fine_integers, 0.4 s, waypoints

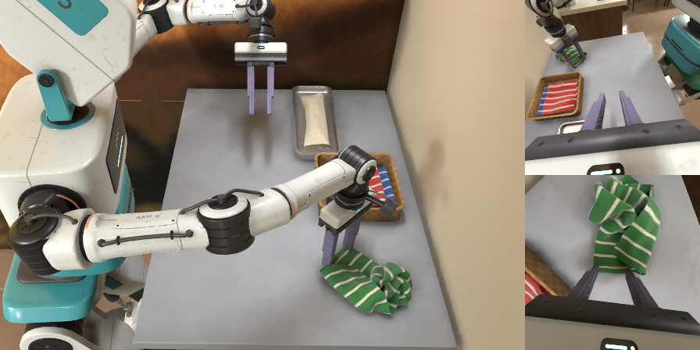R 603 -127 16, -4 -4 -100, -77 -63 6, 65. L 461 211 179, -8 -70 -71, -99 11 0, 33. Base. Camera 357 -829 938, 8 72 -68, 99 -10 0
60342,-12651,1601,27885,-13268,-363,6453,46140,21071,17860,16452,-18407,6851,3310,0,0,0

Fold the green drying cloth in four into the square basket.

61169,-12012,1475,28026,-12939,-340,4440,46146,21111,17815,16449,-18401,6851,3310,-8,4,1
